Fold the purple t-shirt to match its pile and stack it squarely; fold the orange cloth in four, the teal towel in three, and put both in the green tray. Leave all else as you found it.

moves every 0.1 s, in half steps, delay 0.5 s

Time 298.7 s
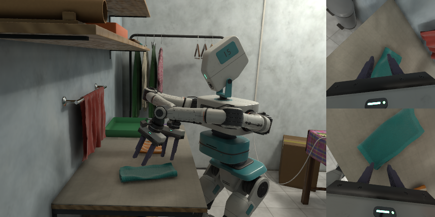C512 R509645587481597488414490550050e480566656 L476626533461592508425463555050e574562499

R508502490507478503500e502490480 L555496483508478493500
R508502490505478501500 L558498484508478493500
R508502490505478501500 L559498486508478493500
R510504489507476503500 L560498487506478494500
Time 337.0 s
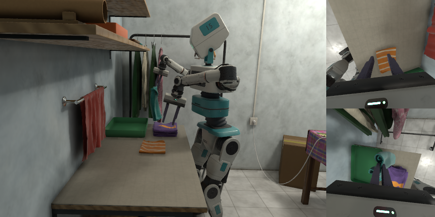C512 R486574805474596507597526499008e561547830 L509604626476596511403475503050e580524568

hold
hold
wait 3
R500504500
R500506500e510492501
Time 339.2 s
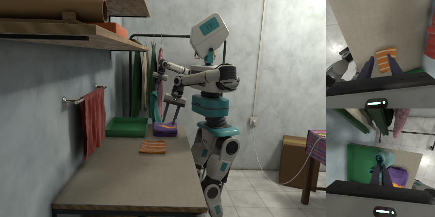C512 R485586805477597506597523500008e566542830 L509604626476596511403475503050e580523568

R474510499497500499500
R469508500
R467508499499500498500
R467510499499500498500
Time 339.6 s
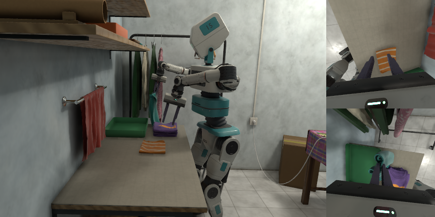C512 R483589805478597505598522499008e564542830 L509604626476596511403475503050e580523568

R467510499
R467508499498500501500
R468508498
R471510499
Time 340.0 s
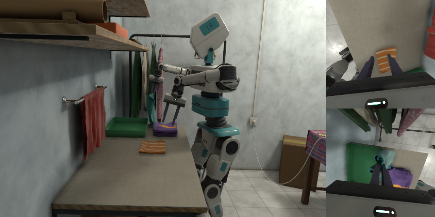C512 R477591805478598503598522499008e558541830 L509604626476596511403475503050e580523568

R470510497
R470508497498500501500
R470508497
R467508496
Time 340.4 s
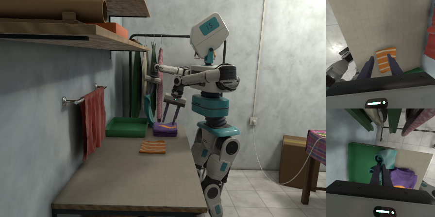C512 R469593805479598502598521499008e552540830 L509604626476596511403475503050e580523568

R467508496
R469508495
R469508495498500501500
R469510495
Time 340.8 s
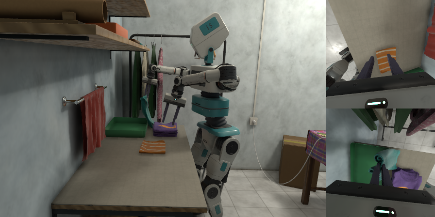C512 R464595804479598502598521499008e548540829 L509604626476596511403475503050e580523568

R469510495499500503500
R471510494
R472512496
R472514496
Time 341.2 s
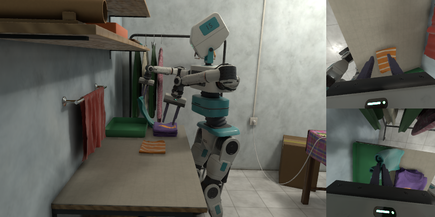C512 R456597803479598501598521499008e540539828 L509604626476596511403475503050e580523568

R472514496499502503500
R474514495
R475516497
R474518495499500503500
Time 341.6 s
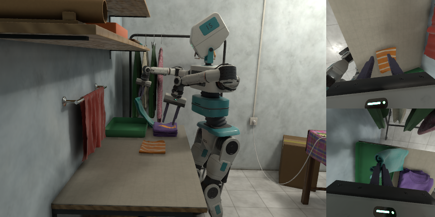C512 R449600802478597500597522500008e535539826 L509604626476596511403475503050e580523568

R474520495
R476520496
R476520496501500502500
R478520495
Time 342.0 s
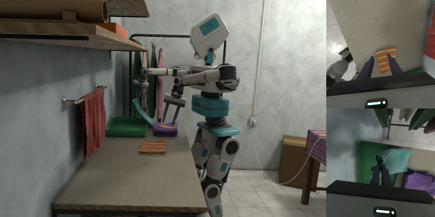C512 R443603801477597500597523499008e530540824 L509604626476596511403475503050e580523568

R479518496499500503500
R482516497
R485516498
R488514496
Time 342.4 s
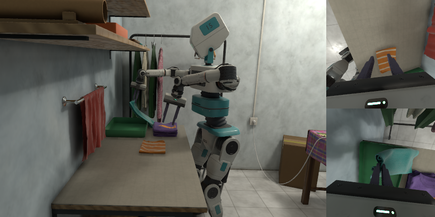C512 R438607800476597500597524499008e525540822 L509604626476596511403475503050e580523568

R489510497
R493508500501502502500
R495506499
hold
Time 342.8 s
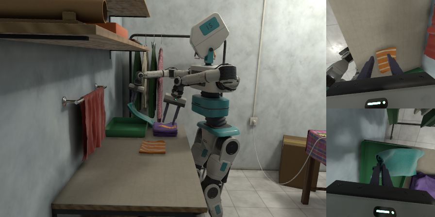C512 R434611799475597500597525500008e522541820 L509604626476596511403475503050e580523568

hold
R498500501
hold
R500500500
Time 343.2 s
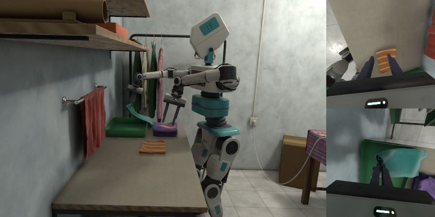C512 R432614799474597501597526499008e521542819 L509604626476596511403475503050e580523568

hold
hold
hold
hold
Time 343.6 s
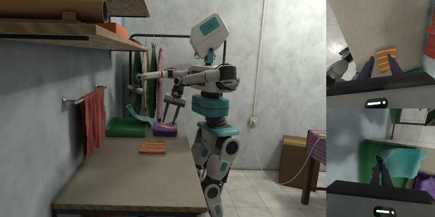C512 R431614799474597501597526499008e521542819 L509604626476596511403475503050e580523568

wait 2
R497502499
R496506500498500501500
R493510500
R491514501499500503500
R487518498
R486518499500500504500
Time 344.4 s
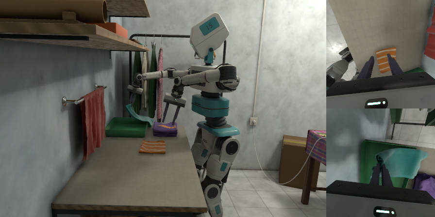C512 R431614799474597501597526499008e520542819 L509604626476596511403475503050e580523568

R484520500500500504500
R482524501500500504500
R481524500500502504500
R481524500500502504500
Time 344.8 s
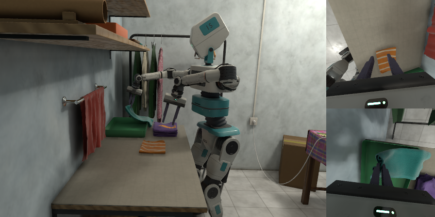C512 R429617799473596500596527499008e519543818 L509604626476596511403475503050e580523568

R481524500499500505500
R481524500499500505500
R482522501500500504500
R483524499500500504500
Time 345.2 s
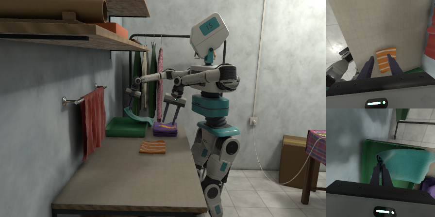C512 R425622799470596500596530499008e517544817 L509604626476596511403475503050e580523568

R481524500500500504500e487502489
R482522501500500504500
R482520501499500505500
R484524500500500504500
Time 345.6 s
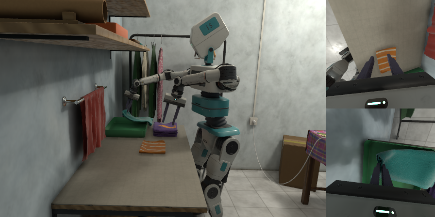C512 R421627799468595500595532499008e515546815 L509604626476596511403475503050e580523568

R483524499500500504500
R483522499500500504500
R484522500500502504500
R482522501500500504500
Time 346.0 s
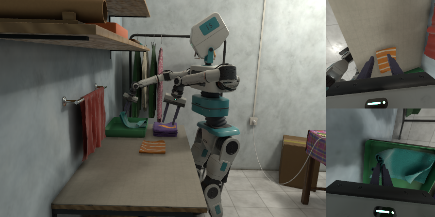C512 R418633799465594500594535499008e512547812 L509604626476596511403475503050e580523568

R483522503500500504500
R483522499500500504500
R483520499500500504500
R483520499500500504500
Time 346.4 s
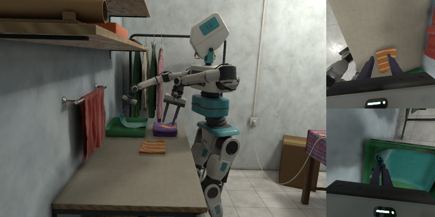C512 R414638799462593500593538499008e509549810 L509604626476596511403475503050e580523568

R482518501500500504500
R482518501500500504500
R482518501
R481518500500500504500
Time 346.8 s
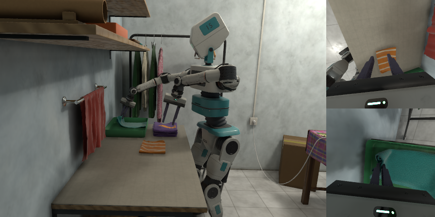C512 R411642799460592500592540499008e507551807 L509604626476596511403475503050e580523568

R482518501
R483516503500500504500
R484514500
R487514501500502504500
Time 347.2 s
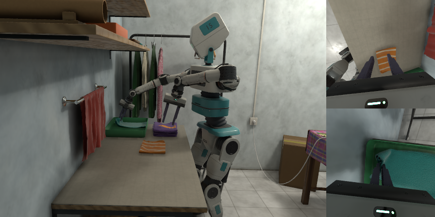C512 R406647799458591500591542500008e504555803 L509604626476596511403475503050e580523568

R488512500
R489508502
R490506499499500503500
R493504500
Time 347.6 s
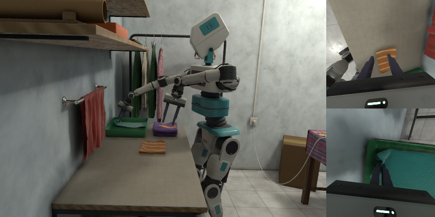C512 R403650799456590500590544500008e501559798 L509604626476596511403475503050e580523568

hold
R500502500500500500500
hold
hold
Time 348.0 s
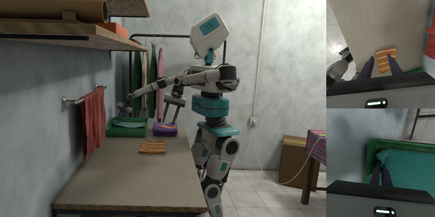C512 R401652799455589500589545499008e500561795 L509604626476596511403475503050e580523568

R499504503
R502506503
R503508505
R504506507500500500524
R502506503
R501504502
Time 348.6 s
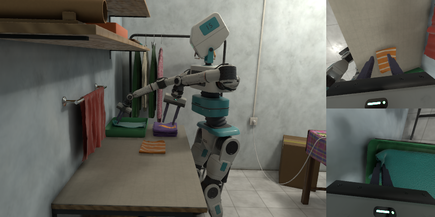C512 R400653799455589500589545499008e499562795 L509604626476596511403475503050e580523568

hold
hold
hold
hold
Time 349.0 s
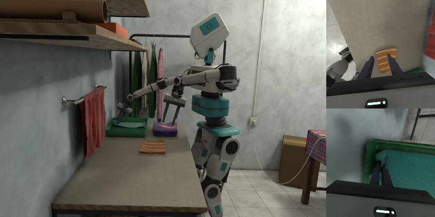C512 R401654800454589500589546499008e500562795 L509604626476596511403475503050e580523568

hold
R502504499
R500502500
R498500501501498497500
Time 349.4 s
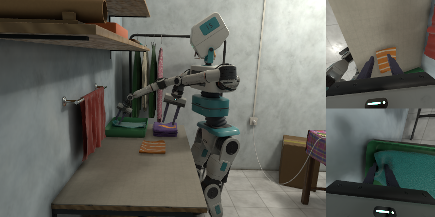C512 R401653800454589500589546499031e500562795 L509604626476596511403475503050e580523568

R496496500
R493492500501500497500
R493486500
R497482499501500497500
R500478500
R500474500501498497500
R501470502
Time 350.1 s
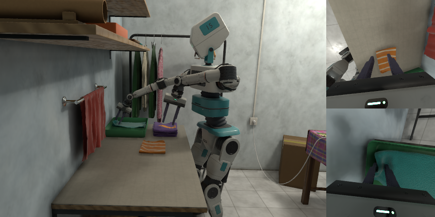C512 R400653800455590500590545500032e499562793 L509604626476596511403475503050e580523568

R501468502501498497500
R502468499502496496500
R502468499
R503470501501496497500
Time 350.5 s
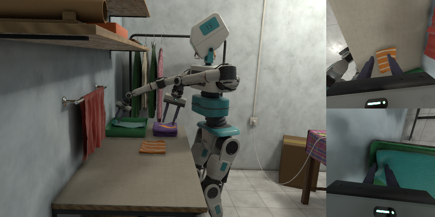C512 R400649800457590500590543500032e498560794 L509604626476596511403475503050e580523568

R504472500502490496500
R505476497505484497500
R508476498508482498500
R512476497507482496500
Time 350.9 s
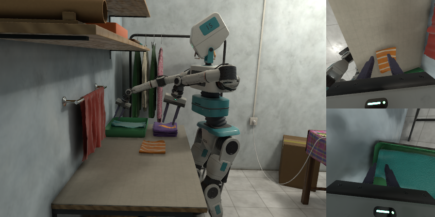C512 R400642800459591500591541503032e499556797 L509604626476596511403475503050e580523568

R513474494505482497500
R515476493505482497500
R518478491507482496500
R521476492507482496500
